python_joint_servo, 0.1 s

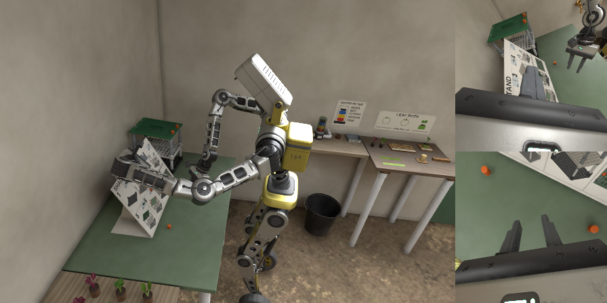R joints 107 -14 -138 97 54 -28 -86, 404 124 83, 35 36 -86, 72 -69 1, 36. L joints 74 47 -45 51 125 -98 -107, 546 287 361, 7 -90 -43, -86 17 -49, 0. Torso joints 464. Base. Camera 41 1202 1073, 14 -82 -55, -97 -21 6
right.servo_j([1.860, -0.245, -2.403, 1.685, 0.943, -0.490, -1.497])
right.gripper.move(0.036)
left.servo_j([1.290, 0.824, -0.779, 0.897, 2.184, -1.714, -1.865])
left.gripper.move(0.000)
torso.move(0.464)
base.move(0.000, 0.000, 0.000)

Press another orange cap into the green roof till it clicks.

right.servo_j([1.858, -0.244, -2.404, 1.682, 0.943, -0.488, -1.498])
left.servo_j([1.293, 0.817, -0.781, 0.887, 2.180, -1.715, -1.868])
base.move(-0.034, -0.002, 0.081)
